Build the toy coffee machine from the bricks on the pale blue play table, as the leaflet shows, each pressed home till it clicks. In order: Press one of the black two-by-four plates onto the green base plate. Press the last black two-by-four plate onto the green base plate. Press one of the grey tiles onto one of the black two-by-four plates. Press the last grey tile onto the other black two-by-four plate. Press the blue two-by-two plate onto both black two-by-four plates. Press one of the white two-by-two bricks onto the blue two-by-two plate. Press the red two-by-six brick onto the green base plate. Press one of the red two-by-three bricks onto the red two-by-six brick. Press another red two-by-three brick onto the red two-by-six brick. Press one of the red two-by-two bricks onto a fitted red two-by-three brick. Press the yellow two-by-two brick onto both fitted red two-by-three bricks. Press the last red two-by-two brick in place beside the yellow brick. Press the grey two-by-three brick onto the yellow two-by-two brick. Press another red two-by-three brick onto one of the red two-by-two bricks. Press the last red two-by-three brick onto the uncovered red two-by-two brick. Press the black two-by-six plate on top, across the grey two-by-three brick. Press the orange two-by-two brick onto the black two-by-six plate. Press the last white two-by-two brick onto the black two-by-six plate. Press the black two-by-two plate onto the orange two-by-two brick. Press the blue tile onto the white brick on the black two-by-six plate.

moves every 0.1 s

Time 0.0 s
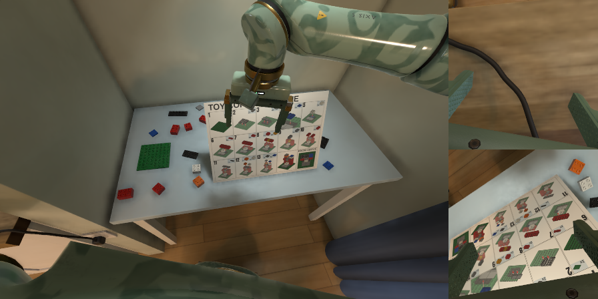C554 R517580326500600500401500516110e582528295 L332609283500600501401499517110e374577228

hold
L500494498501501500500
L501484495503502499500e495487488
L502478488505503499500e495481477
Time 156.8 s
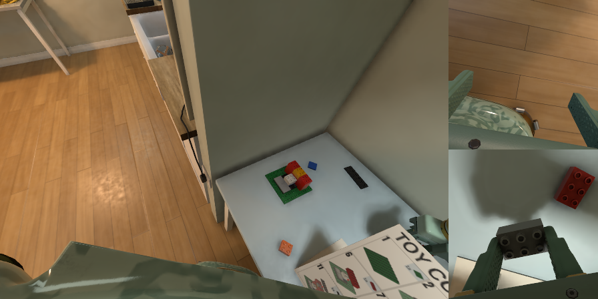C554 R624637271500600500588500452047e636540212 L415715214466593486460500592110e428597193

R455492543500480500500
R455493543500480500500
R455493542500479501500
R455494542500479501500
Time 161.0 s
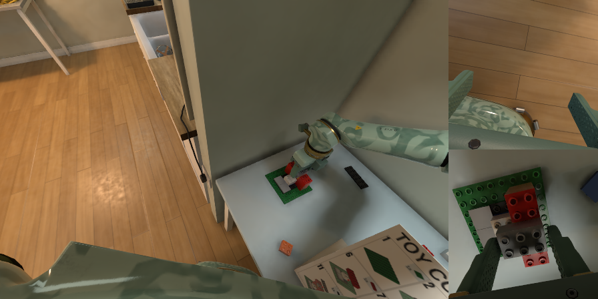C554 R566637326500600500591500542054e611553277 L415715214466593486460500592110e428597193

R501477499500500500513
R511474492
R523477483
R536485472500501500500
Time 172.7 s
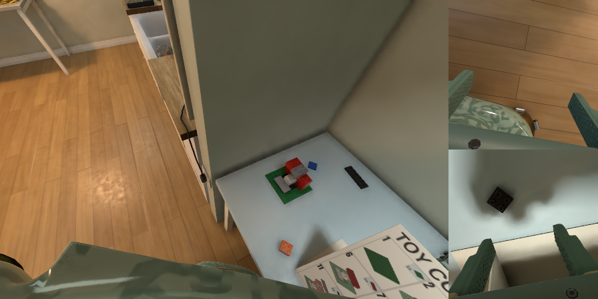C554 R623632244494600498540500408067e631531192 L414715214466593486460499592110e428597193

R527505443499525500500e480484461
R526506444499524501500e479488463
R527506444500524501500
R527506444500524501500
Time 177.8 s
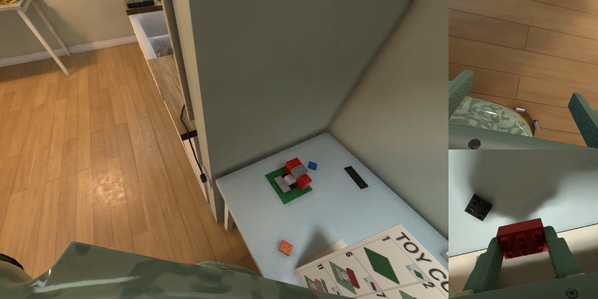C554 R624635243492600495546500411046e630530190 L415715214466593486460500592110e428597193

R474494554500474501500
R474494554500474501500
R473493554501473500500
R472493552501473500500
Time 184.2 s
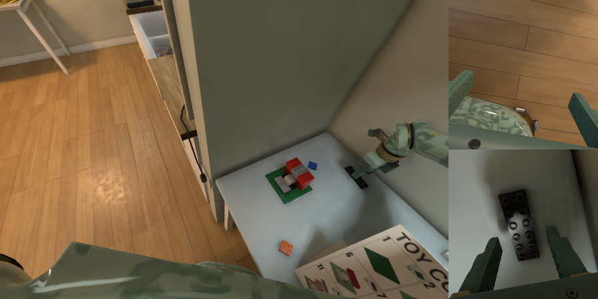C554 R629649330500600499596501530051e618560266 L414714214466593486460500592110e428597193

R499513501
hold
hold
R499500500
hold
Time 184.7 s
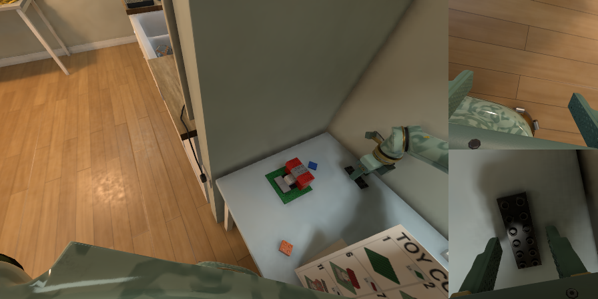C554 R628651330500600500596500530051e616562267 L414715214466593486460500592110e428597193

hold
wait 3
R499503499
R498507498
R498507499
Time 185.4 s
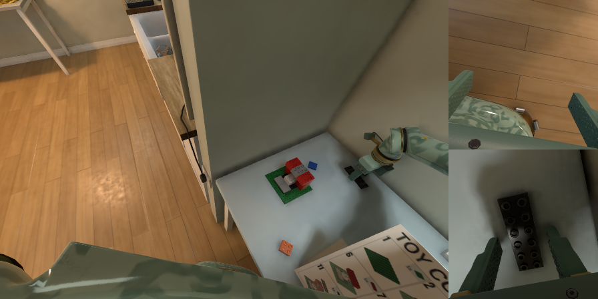C554 R628652330500600500596500530051e616563267 L415715214466593486460500592110e428597193

R499505499
R500503500
hold
R499500500
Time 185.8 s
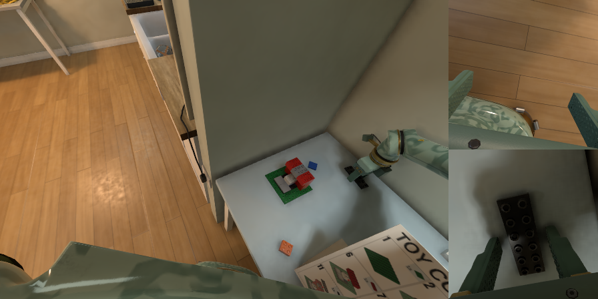C554 R628654329500600500596500530051e615564268 L415715214466593486460500592110e428597193

hold
R500500500501500500492
hold
R500500500500500500492
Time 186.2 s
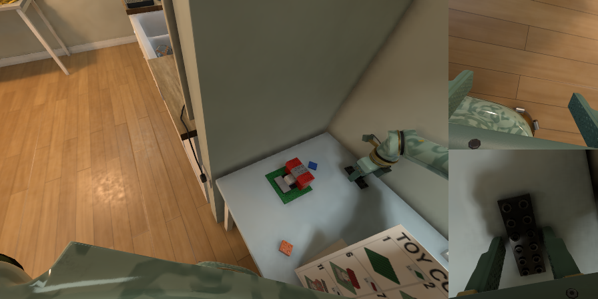C554 R628654330500600500596500530043e615564267 L414715214466593486460500592110e428597193

hold
R500499500500500500492
hold
R500499500500500500492
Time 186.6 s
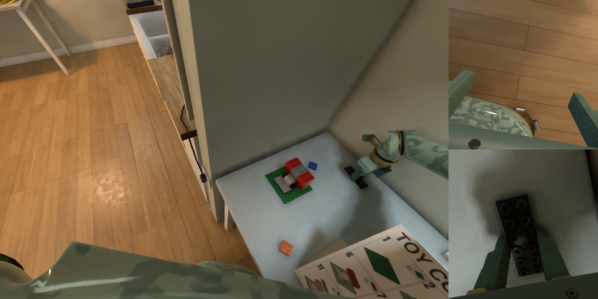C554 R628654329500600500596500530031e615564267 L414715214466593486460500592110e428597193

hold
hold
hold
R500494499
R499486499
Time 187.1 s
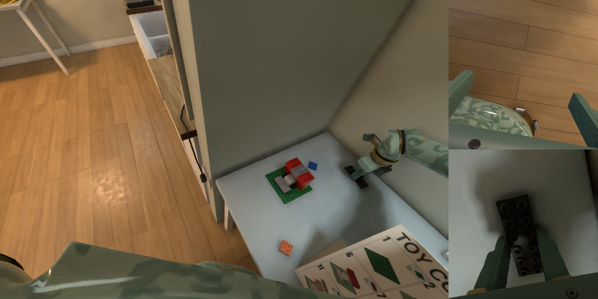C554 R628652329500600500596500530031e616563267 L414715214466593486460500592110e428597193

R493477499
R484472499
R471469499500498500500
R458469499500497501500
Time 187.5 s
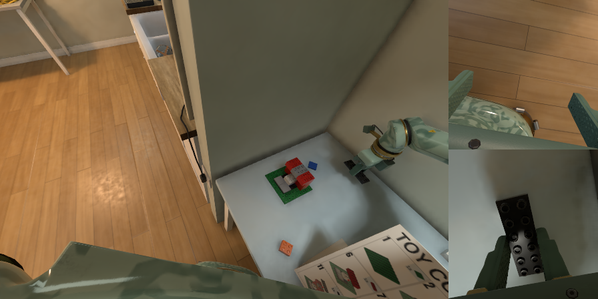C554 R619641329501600501595499531031e621556263 L414715214466593486460500592110e428597193

R450474498499497501500
R446478498499497500500
R444481498500496500500
R444482498500496501500e493491513
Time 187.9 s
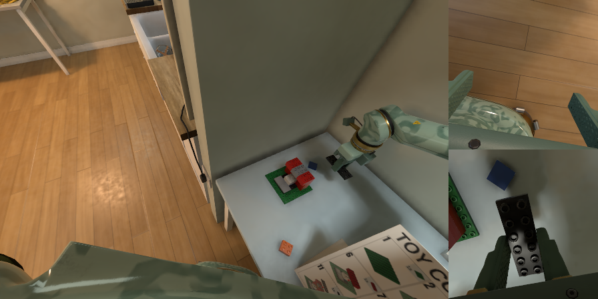C554 R597632328501600501593499536031e622551264 L415715214466593486460500592110e428597193

R444484498499496501500
R444487497499497500500
R451492497500497500500
R458496498500497501500
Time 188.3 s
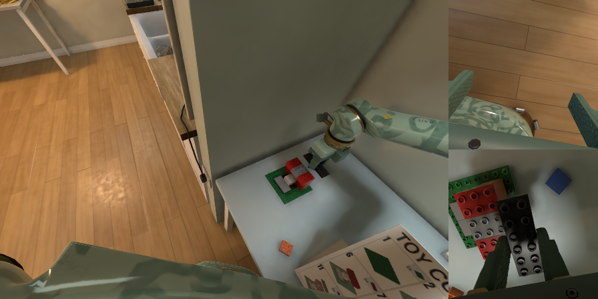C554 R575627327501600500591499541031e617549271 L415715214466593486460500592110e428597193

R469503498500498501500
R479508498
R490506499500499500500
R497502500
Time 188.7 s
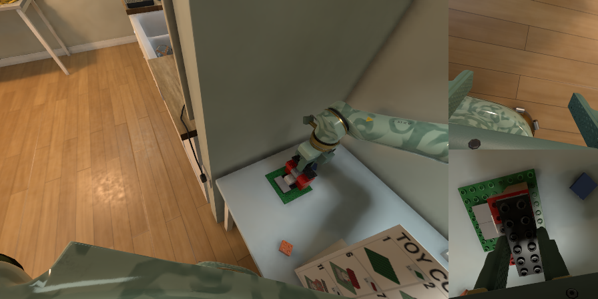C554 R567629327500600500591500542031e613551275 L415715214466593486460500592110e428597193

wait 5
R501500499
hold
hold
R500499500
hold
R500500500500500500490
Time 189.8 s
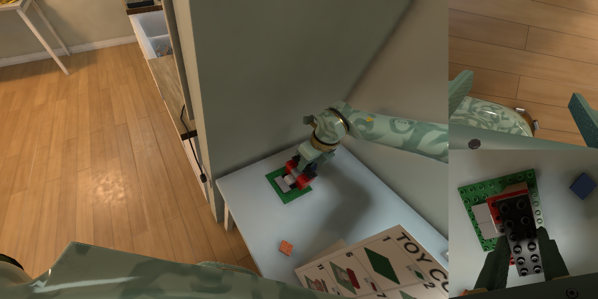C554 R568629327500600500591500542031e613551275 L415715214466593486460500592110e428597193

R500502501
R501504501
R501505501
R500505500
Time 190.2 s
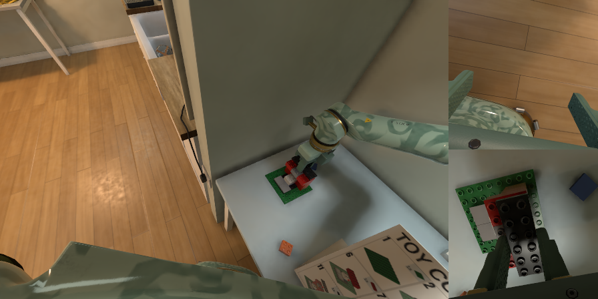C554 R568631327500600500591500542031e612552275 L415715214466593486460500592110e428597193

R500504500
R500502500
R500502500
hold
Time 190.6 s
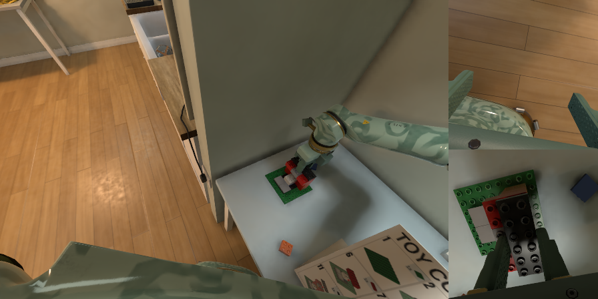C554 R568632327500600500591500542031e612553275 L415715214466593486460500592110e428597193

hold
R500500500500500500510
R500500500500500500508
hold
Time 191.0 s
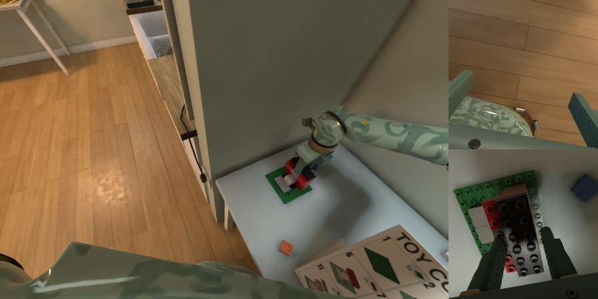C554 R568632327500600500591500542039e612553276 L415715214466593486460500592110e428597193

hold
R500499500
R500491500
R500485500
R499488499
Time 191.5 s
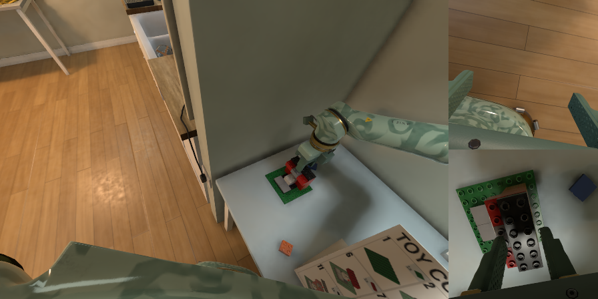C554 R568629327500600500591500542039e613551275 L415715214466593486460500592110e428597193

hold
R499500499
hold
R500500500500500500470
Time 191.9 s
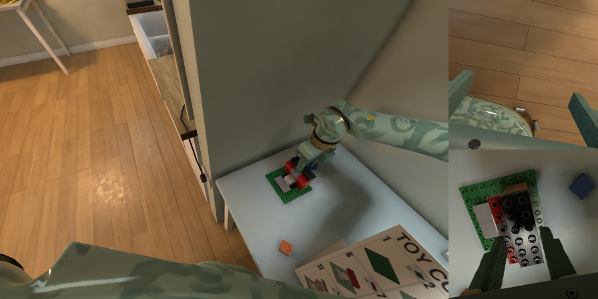C554 R568628327500600500591500542039e613551275 L415715214466593486460500592110e428597193

hold
hold
hold
R500501499
R500503499
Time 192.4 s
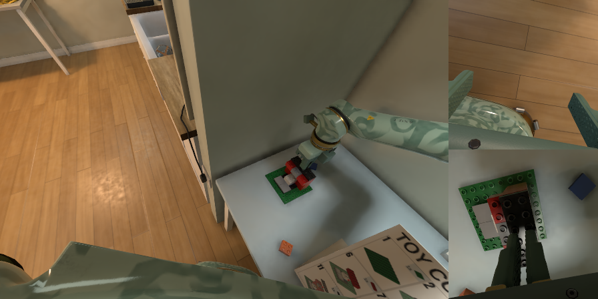C554 R568628327500600500591500542007e613551275 L415715214466593486460500592110e428597193

R500504499
R500504500
R500504500
R500504500
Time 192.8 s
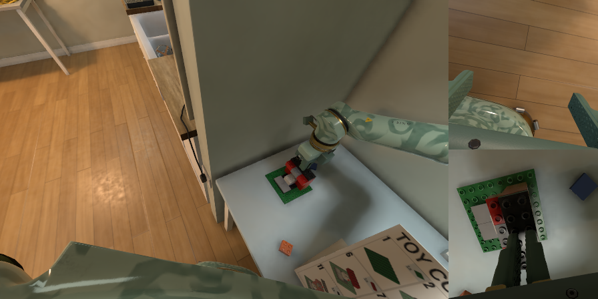C554 R568630327500600500591500542007e613552275 L415715214466593486460500592110e428597193

R500506500
R500508500
R500510500
R500511500
R500513500
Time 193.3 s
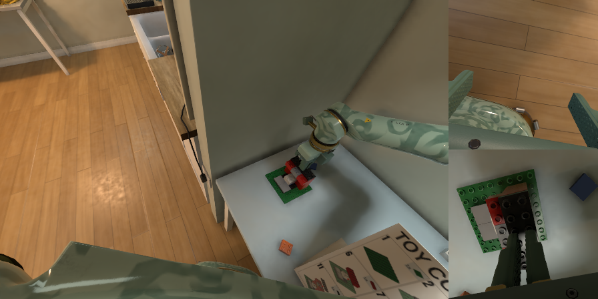C554 R568630328500600501591500542007e613552276 L415715215467593486460499592110e428597194

hold
R500513500
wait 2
R500514500
hold
R500515500
hold
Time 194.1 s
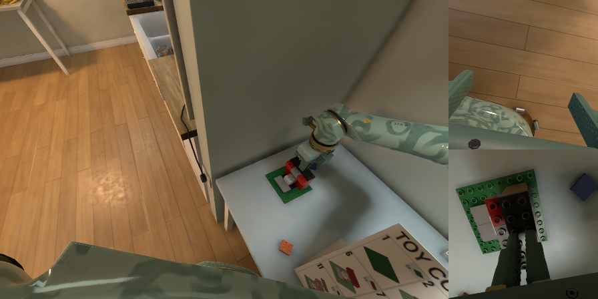C554 R568631328500600501591500542007e613553276 L415715215467593486460499592110e428597194

R500514500
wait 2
R500501500
R499489498499499500540
R495479487498496499540
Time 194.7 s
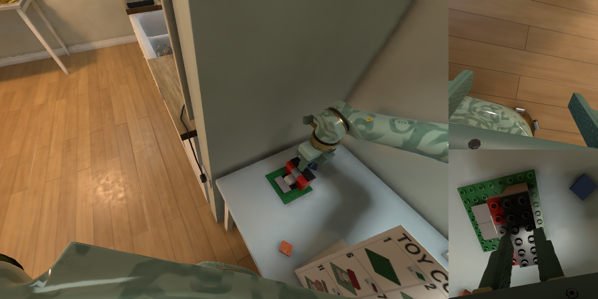C554 R567628326500600499590500543040e613551275 L414714214466593486460500592110e428597192

R490477471496493498527
R485489457493489496500
R481503447491485495500
R479511442490483493500
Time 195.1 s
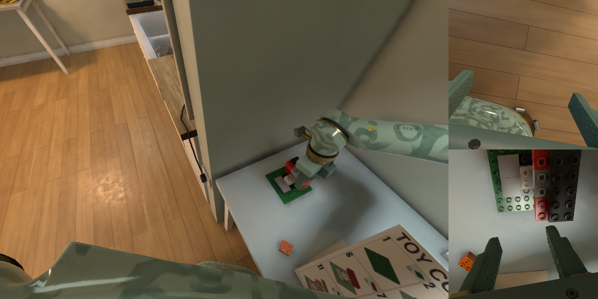C554 R561625307507599490581500559052e614547275 L414715214466593486460500592110e428597193

R478514441489483492500
R478516442490483492500
R479517444491484492500
R480520445492484491500
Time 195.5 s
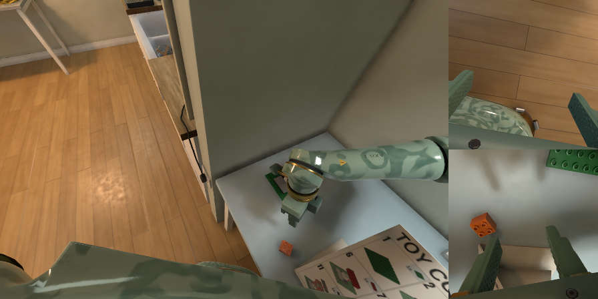C554 R552632284523595481564499576052e606551281 L415715214466593486460500592110e428597193

R480522448493484492500
R484524458494487494500
R489524472496492495500
R495524486498496497500
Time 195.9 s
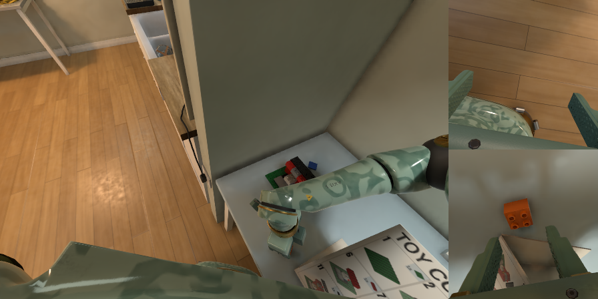C554 R546642268535591479551500586052e593561287 L415715214466593486460500592110e428597193

R499521495
R500513499
hold
hold
hold
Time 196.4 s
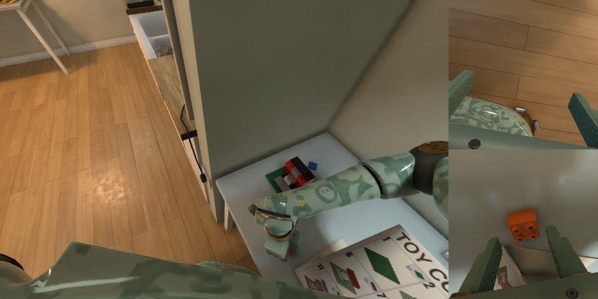C554 R546647268535591479551500586052e590564287 L415715214466593486460500592110e428597193

R502505500
R504510500
R503510499
R501508499
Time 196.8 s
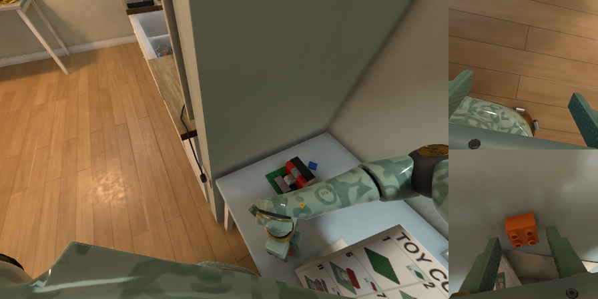C554 R547650268535591479551500586052e591566286 L415715214466593486460500592110e428597193

R500505500
hold
R500501500
R500500500500500500492
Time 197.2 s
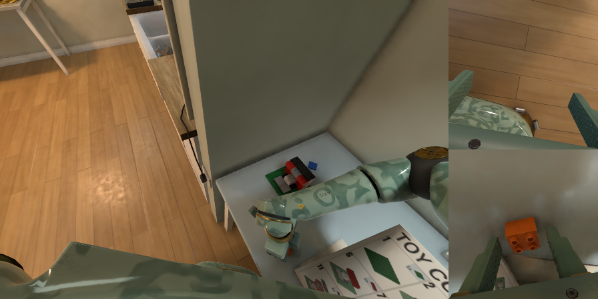C554 R547652268535591479551500586052e590567286 L415715214466593486460500592110e428597193

hold
R500499500500500500492
hold
R500500500500500500492
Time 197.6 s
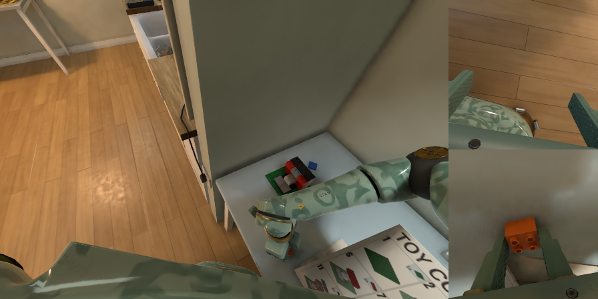C554 R547651268535591479551500586035e590567286 L415715214466593486460500592110e428597193

hold
R500500500500500500492
hold
hold
hold
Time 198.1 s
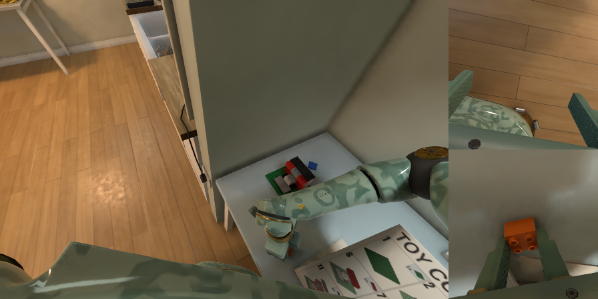C554 R547651268535591479551500586030e590567286 L415715214466593486460500592110e428597193

R500494499
R500486501
R503475508500496500500
R506467518500492500500
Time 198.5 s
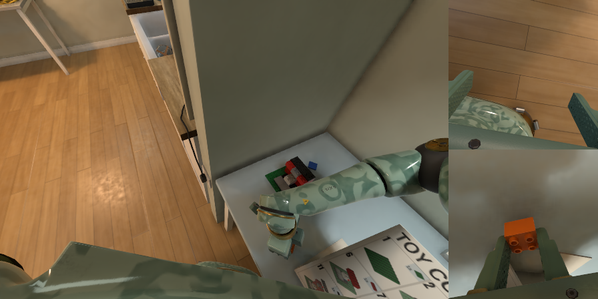C554 R548644270536591481547500588030e591563287 L415715214466593486460500592110e428597193

R511463533500486500500
R514464545500481500500
R516468552500477500500
R517473556500476500500
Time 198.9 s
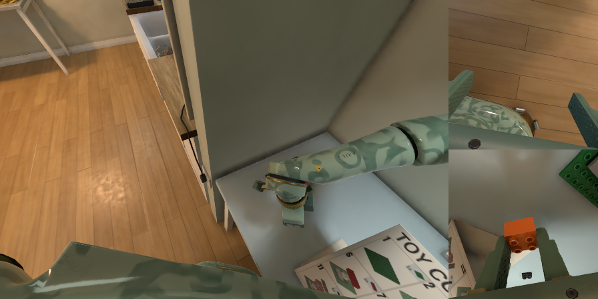C554 R554630289539592492521500598030e594545290 L415715214466593486460500592110e428597193

R517479560500475500500
R516483562500474499500
R514488561500474499500
R513490562501474500500
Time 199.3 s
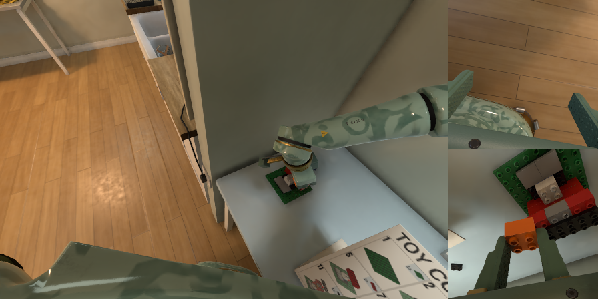C554 R560623315540591506484501599030e593532291 L415715214466593486460500592110e428597193

R512495555501477500500
R511499546501481500500
R507505534500486500500
R504509522500491500500
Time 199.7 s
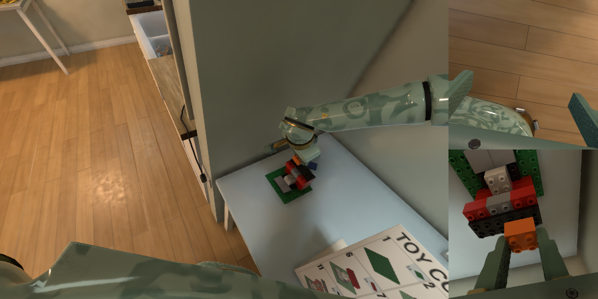C554 R564623333537591516460501592030e592531291 L415715214466593486460500592110e428597193

R502508510501495500500
hold
hold
hold
hold
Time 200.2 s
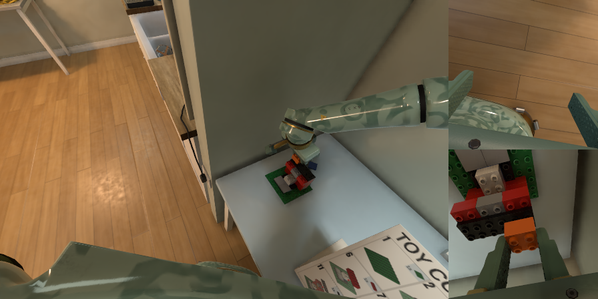C554 R564625334537591518457500590030e592532291 L415715214466593486460500592110e428597193

R501502501
R503504502
R503506502
R501506501
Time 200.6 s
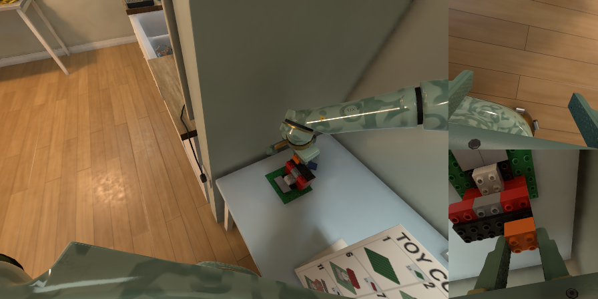C554 R565627335537591517457500591030e592533292 L415715214466593486460500592110e428597193

R500504500
R500502499
R500503499
R500504500
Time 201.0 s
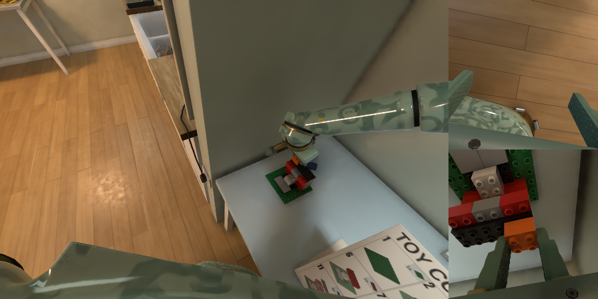C554 R565628335537591518457500591030e592535292 L415715214466593486460500592110e428597193

R500505500
R500507500
R500509500
R500508500
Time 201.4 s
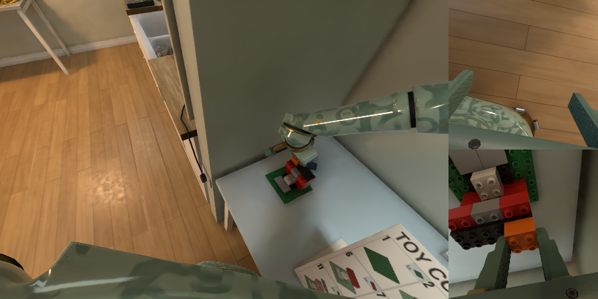C554 R565629335538591518458500591030e591535292 L415715215466593486460499592110e428597193

R500508500
hold
R500508500499500501500
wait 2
R500504500
R500500500
hold
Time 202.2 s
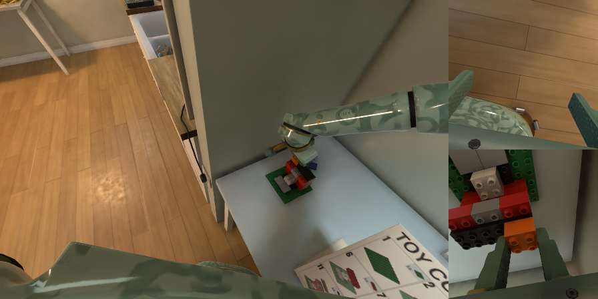C554 R565629335538591518458500591030e591535292 L415715214466593486460500592110e428597193

R500499500500500501510
R500500499500500501508
hold
hold
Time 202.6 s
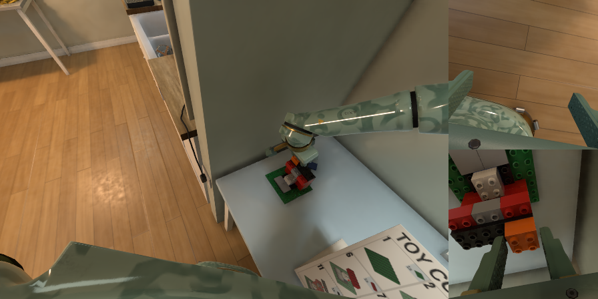C554 R565629335537591517458500591038e592535292 L415715214466593486460500592110e428597193

R500497500
R500488500
R500480500
R500484500
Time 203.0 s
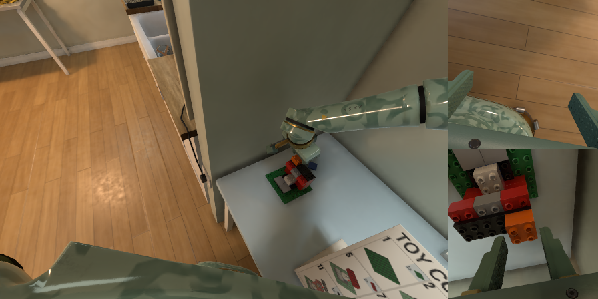C554 R565625335536591517457500590038e593532291 L415715214466593486460500592110e428597193

hold
hold
hold
hold
Re502504499
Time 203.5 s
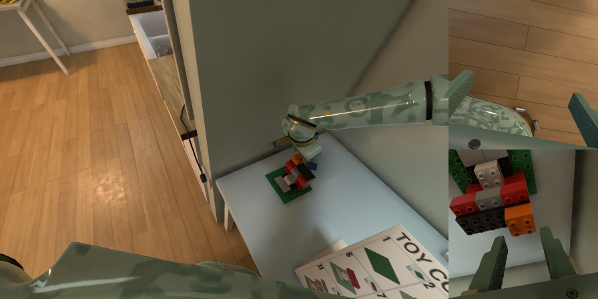C554 R565623335536591517458500591038e593531291 L415715214466593486460500592110e428597193

R499500499e509515496
Re513525494
Re514530492
Re512531491
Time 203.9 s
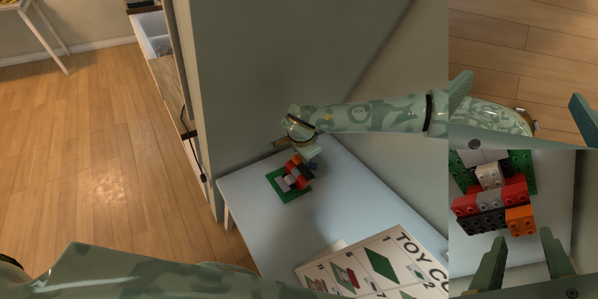C554 R565623335536592517458500591038e598540289 L415715214466593486460500592110e428597193

Re510531491
R500500500500500499500e507531491
Re505530491
R501500500
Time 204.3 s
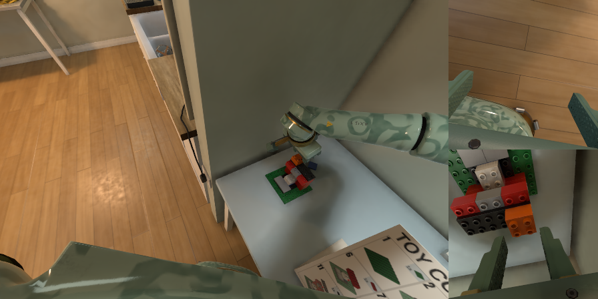C554 R565623335537591517458500591038e601552285 L415715214466593486460500592110e428597193

hold
hold
hold
R509492493500500501500e510490495
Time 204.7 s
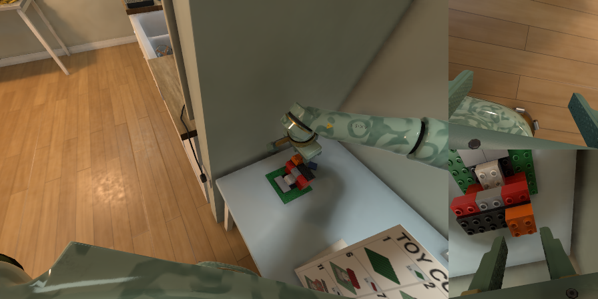C554 R565623335537591517458500591038e601554284 L415715214466593486460500592110e428597193

R520486486499500502513e522479488
R535488476499500503500e534474478
R544495468498500504500
R549501465498501504500
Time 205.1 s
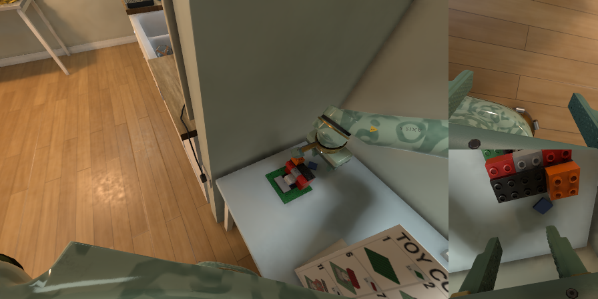C554 R581619324532593516457499590051e614545275 L415715214466593486460500592110e428597193

R551505464498501504500
R550508465497501504500
R550509465497501504500
R549510465498501504500
